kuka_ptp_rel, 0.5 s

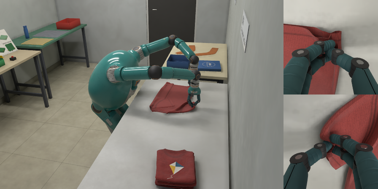R joints 129 43 -106 64 -64 75 41, 636 -115 35, -1 1 -100, -100 -1 1, 0, tips 0 -6 147, 12 6 147, -12 7 147. L joints 131 61 -110 87 -69 69 45, 583 200 28, 1 0 -100, 100 -1 1, 0, tips 0 -2 143, 12 -1 146, -12 1 145. Torso joints 360. Base. Camera 850 -1799 997, -30 83 -46, 95 32 -4

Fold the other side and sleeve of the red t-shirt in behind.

R: PTP_REL {A1 2.08, A2 0.30, A3 0.80, A4 -0.99, A5 0.90, A6 2.86, A7 -0.58}
L: PTP_REL {A1 2.41, A2 0.69, A3 -1.08, A4 0.86, A5 1.38, A6 0.76, A7 -0.12}
